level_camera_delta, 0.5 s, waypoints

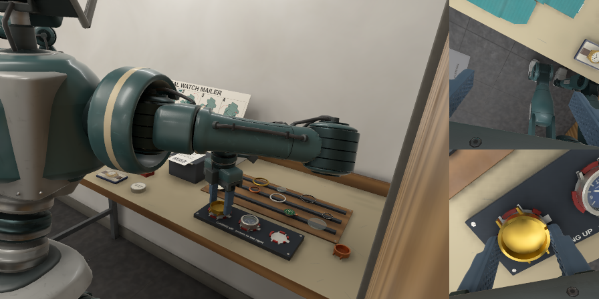R 18 448 723, -1 100 0, 60 0 -80, 55. L -519 262 946, 0 100 0, 95 0 -32, 110. Base. Camera 486, 2 37 93, 100 -7 0

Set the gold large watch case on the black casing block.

R499500499500500500495 B500500500
